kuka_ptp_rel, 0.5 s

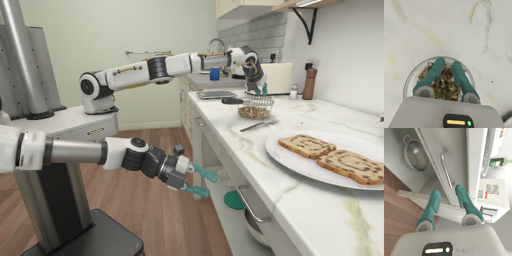R joints 23 90 71 90 14 -36 -6, 623 98 87, 80 45 -39, 29 29 91, 28. L joints 16 76 -76 31 -132 -60 37, 573 612 230, 14 65 -75, 98 -22 0, 13. Torso joints 550. Camera 840 -263 392, -55 76 -35, 81 58 -1

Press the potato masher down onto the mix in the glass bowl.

R: PTP_REL {A1 -0.05, A2 0.00, A3 -0.01, A4 -0.08, A5 0.04, A6 0.03, A7 -0.02}
L: PTP_REL {A1 0.02, A2 0.38, A3 0.05, A4 0.05, A5 0.09, A6 0.35, A7 0.11}
